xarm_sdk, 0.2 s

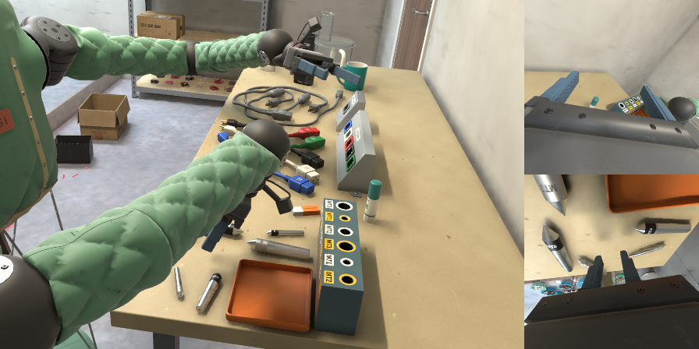R 595 -92 51, -40 -9 -91, 23 -97 0, 32. L 776 256 279, 79 -61 -7, -58 -77 25, 110. Camera 804 -844 593, -14 88 -46, 98 20 7
right.set_servo_cartesian([595.5, -92.2, 50.5, -179.9, 23.9, 13.1])
right.set_gripper_position(245)
left.set_servo_cartesian([776.2, 256.4, 279.2, 105.9, -75.1, 36.6])
left.set_gripper_position(850)

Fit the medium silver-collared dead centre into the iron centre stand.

right.set_servo_cartesian([576.5, -72.2, 53.8, -179.9, 24.0, 19.0])
right.set_gripper_position(189)
left.set_servo_cartesian([776.0, 256.6, 279.3, 105.9, -75.2, 36.6])
